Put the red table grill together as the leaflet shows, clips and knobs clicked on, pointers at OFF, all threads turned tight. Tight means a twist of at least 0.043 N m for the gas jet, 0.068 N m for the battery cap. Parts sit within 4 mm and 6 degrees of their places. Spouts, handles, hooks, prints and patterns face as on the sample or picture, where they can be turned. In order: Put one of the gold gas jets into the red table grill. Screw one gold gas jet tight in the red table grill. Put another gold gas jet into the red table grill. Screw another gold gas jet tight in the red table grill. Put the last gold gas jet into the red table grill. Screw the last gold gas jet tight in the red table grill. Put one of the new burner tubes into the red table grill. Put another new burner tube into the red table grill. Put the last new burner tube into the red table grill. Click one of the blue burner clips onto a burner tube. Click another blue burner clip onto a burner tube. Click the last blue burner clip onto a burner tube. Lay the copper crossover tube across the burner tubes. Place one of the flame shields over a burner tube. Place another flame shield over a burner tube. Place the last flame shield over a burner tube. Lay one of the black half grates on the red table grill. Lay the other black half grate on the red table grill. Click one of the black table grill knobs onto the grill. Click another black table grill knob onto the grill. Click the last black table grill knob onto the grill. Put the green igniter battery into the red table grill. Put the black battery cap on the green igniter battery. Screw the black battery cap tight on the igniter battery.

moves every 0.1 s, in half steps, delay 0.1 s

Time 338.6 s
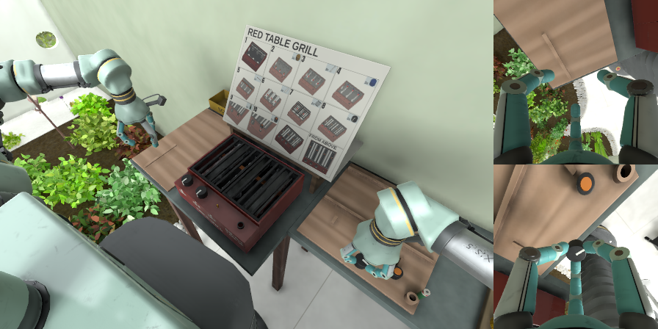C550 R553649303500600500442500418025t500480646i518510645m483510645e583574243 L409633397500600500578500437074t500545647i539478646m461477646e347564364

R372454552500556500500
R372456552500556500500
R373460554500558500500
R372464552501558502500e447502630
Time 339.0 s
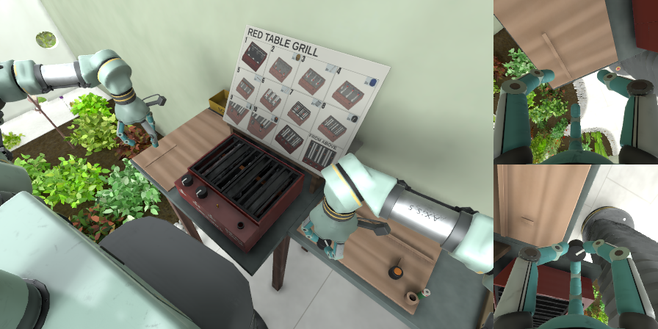C550 R531641312501600500418500442025t500480646i518510645m483510645e578574265 L409633397500600500578500437074t500545647i539478646m461477646e347564364

R372468552501558502500
R374472551501558502500
R374476551500556500500
R374484551500556500500
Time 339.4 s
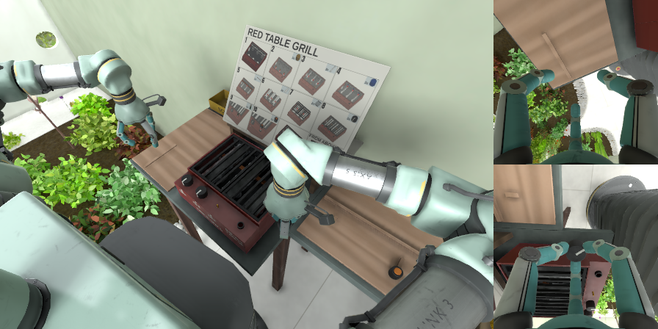C550 R508636322500600500403500474025t500480646i518510645m483510645e565575288 L409633397500600500578500437074t500545647i539478646m461477646e347565364

R374488551501556502500
R376494553501558502500
R380498550501556502500
R392502543500548500500
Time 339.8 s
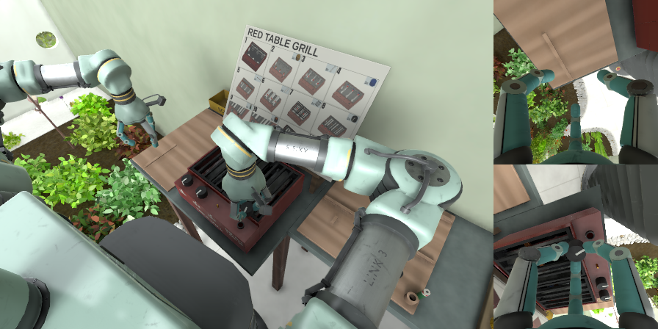C550 R485635332500600499400500509025t500480646i518510645m483510645e547579306 L409633397500600500578500437074t500545647i539478646m461477646e347565364

R412506534502540499500
R442510522502526499500
R468514511503516501500
R487516505
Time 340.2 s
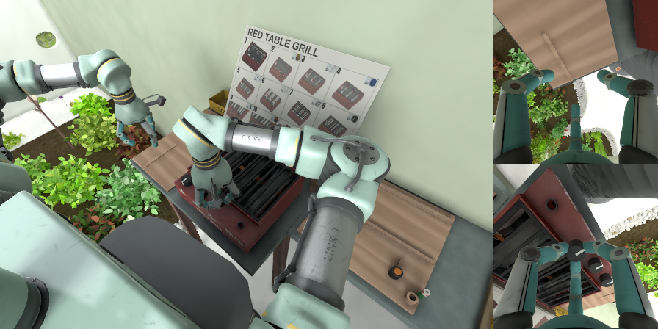C550 R470636338501600499405501531025t500480646i518510645m483510645e535582313 L409633397500600500578500437074t500545647i539478646m461477646e347564364

R496516499
R499510498
hold
hold
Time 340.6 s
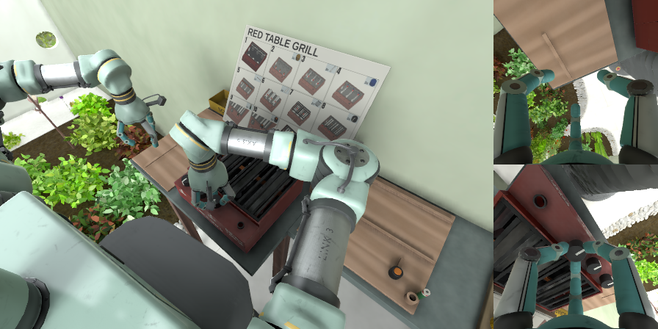C550 R469639339500600500406500533025t500480646i518510645m483510645e535584314 L409633397500600500578500437074t500545647i539478646m461477646e347564364

hold
hold
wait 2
R502498495
hold
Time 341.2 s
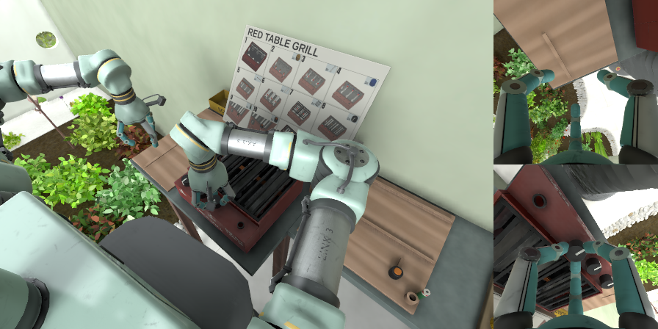C550 R469639339500600500406500533025t500480646i518510645m483510645e535584313 L409633397500600500578500437074t500545647i539478646m461477646e347564364

R502498495
hold
hold
R501498497
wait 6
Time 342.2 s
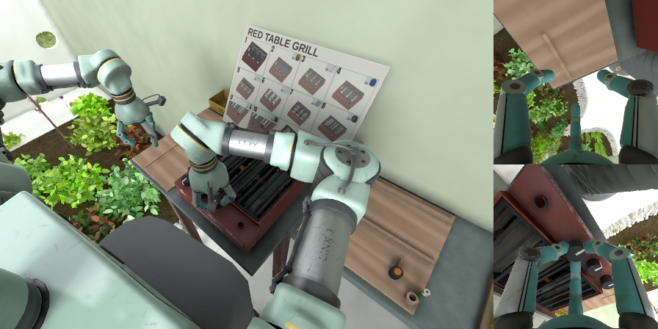C550 R470639339500600500406500533025t500480646i518510645m483510645e535584313 L409633397500600500578500437074t500545647i539478646m461477646e347564364

R501502496500502500500
R501506497
R499508498
R500508500
R499508498
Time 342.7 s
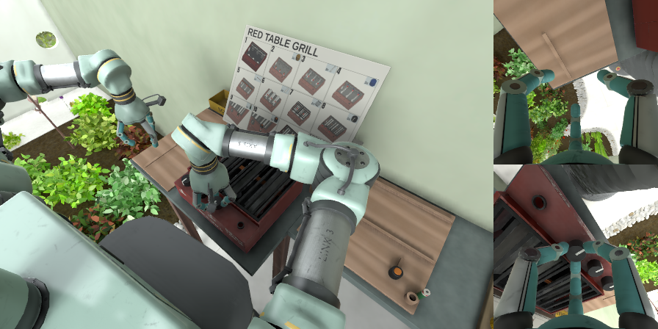C550 R470641339500600500406500534025t500480646i518510645m483510645e535585313 L409633397500600500578500437074t500545647i539478646m461477646e347564364

R501508497
R501508496
R501508496
R501506496
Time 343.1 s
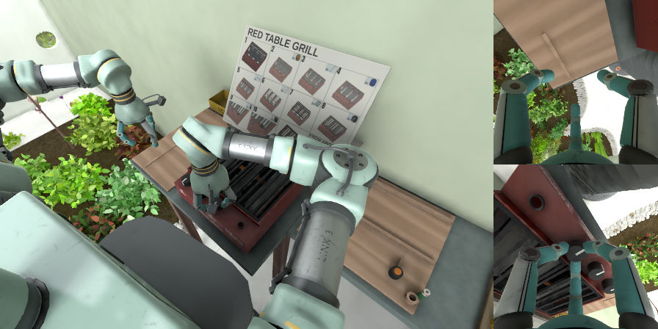C550 R470643339500600500406500534025t500480646i518510645m483510645e535587313 L409633397500600500578500437074t500545647i539478646m461477646e347564364

hold
R499500498
hold
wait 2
Rt501522488i472484480m527485482
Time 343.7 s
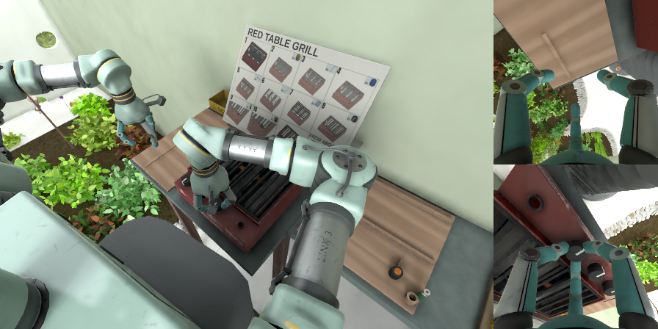C550 R470643339500600500406500534024t500480645i518510645m483510645e535587313 L409633397500600500578500437074t500545647i539478646m461477646e347564364

R501500497t501527484i466481474m533482476
R501502497t501528483i466480473m533482474
R501506497t501528483m534482474
R501510497t501527484
R501514497
R501518497
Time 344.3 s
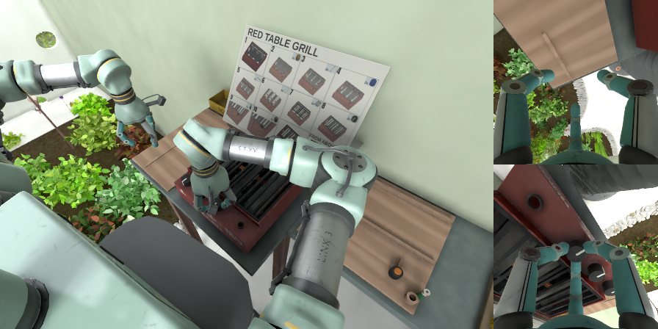C550 R470644339500600500406500534024t500480645i519510645m483510645e535587313 L409633397500600500578500437074t500545647i539478646m461477646e347564364

R501522497
R501526497
R499530498
R501534497
